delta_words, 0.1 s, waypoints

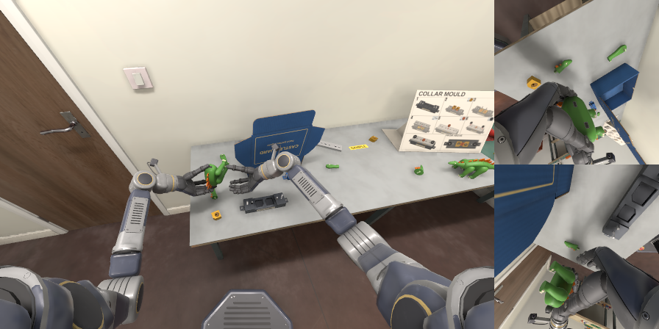R -63 562 431, -99 3 10, 4 100 1, 96, tips 15 -9 124, 21 103 125, 4 103 125, -12 104 122, -27 100 104. L -153 566 441, 89 -7 44, -3 -100 -8, 94, tips 14 10 124, 20 -100 126, 4 -99 126, -13 -101 123, -28 -97 106. Base. Head 0 49. Camera 1528, 0 75 66, 100 0 0

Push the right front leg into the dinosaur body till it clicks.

R left 29 away 2 tipaway 0i500500500m500500500r500500500l500500500 L right 0 tipaway 0 close 15t499471504i500513502m501514499r501505501l500500500 B500500500 E501500
